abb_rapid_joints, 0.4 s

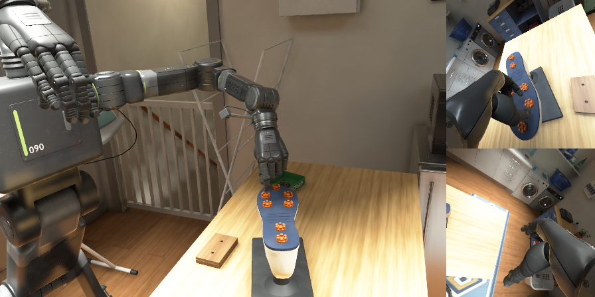R joints 116 37 -71 96 -97 103 -123, 441 -151 1359, 0 0 -100, 100 0 0, 96, tips 15 -12 123, 21 106 124, 4 106 125, -13 107 122, -28 104 102. L joints 91 71 -98 97 106 -50 -27, 457 328 1040, 0 0 -100, -68 73 0, 16, tips 18 -26 124, 15 -69 125, 7 -44 66, -10 -42 57, -22 -40 52. Torso joints 381. Base. Camera 949 -421 1480, -60 72 -35, 78 62 -6
T_ROB_R: MoveAbsJ [115.9,36.7,-71.0,95.7,-97.3,103.4,-123.2], vmax, fine, tool0;
T_ROB_R: g_MoveTo 96.0;
T_ROB_R: Set_thumb [15.0,-12.1,123.1];
T_ROB_R: Set_index [21.1,105.7,124.2];
T_ROB_R: Set_middle [4.0,106.3,125.3];
T_ROB_R: Set_ring [-12.5,106.7,121.6];
T_ROB_R: Set_little [-28.1,104.4,102.2];
T_ROB_L: MoveAbsJ [91.4,71.2,-97.7,97.3,106.0,-50.3,-27.3], vmax, fine, tool0;
T_ROB_L: g_MoveTo 15.9;
T_ROB_L: Set_thumb [17.8,-25.6,123.7];
T_ROB_L: Set_index [15.3,-68.9,124.7];
T_ROB_L: Set_middle [6.9,-44.1,65.6];
T_ROB_L: Set_ring [-9.8,-42.1,57.5];
T_ROB_L: Set_little [-21.9,-39.7,52.5];
Set_torso [380.8];
Set_base [0.0,0.0,0.0];

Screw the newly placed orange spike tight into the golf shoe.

T_ROB_R: Set_thumb [14.9,-12.0,123.1];
T_ROB_L: MoveAbsJ [99.6,74.6,-93.7,102.6,94.4,-58.4,-0.6], vmax, fine, tool0;
T_ROB_L: g_MoveTo 36.6;
T_ROB_L: Set_thumb [15.4,-11.4,124.8];
T_ROB_L: Set_index [15.3,-82.9,125.6];
T_ROB_L: Set_middle [6.5,-43.9,73.2];
T_ROB_L: Set_ring [-9.8,-41.2,62.7];
T_ROB_L: Set_little [-21.2,-39.0,57.3];
